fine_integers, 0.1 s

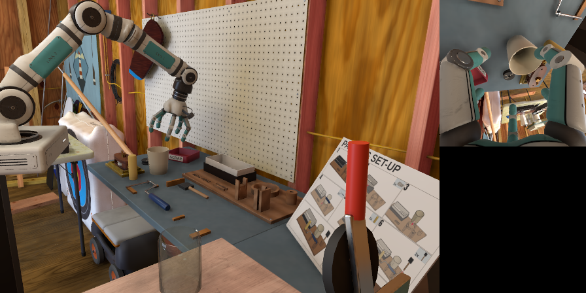R 539 273 165, -31 12 -94, -87 35 34, 124, tips 0 -70 146, 66 -22 147, 41 56 147, -41 57 146, -66 -22 147. Base. Camera 462 -1102 480, 20 94 -26, 98 -21 2
53889,27296,16508,16329,-24163,-4120,12361,0,-7013,14635,6641,-2159,14661,4084,5625,14664,-4085,5657,14622,-6642,-2177,14671,0,0,0

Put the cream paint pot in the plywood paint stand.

53330,27289,16859,16085,-25399,-2609,12400,0,-6977,14632,6624,-2172,14658,4072,5643,14655,-4076,5629,14620,-6679,-2179,14668,-1,-16,0
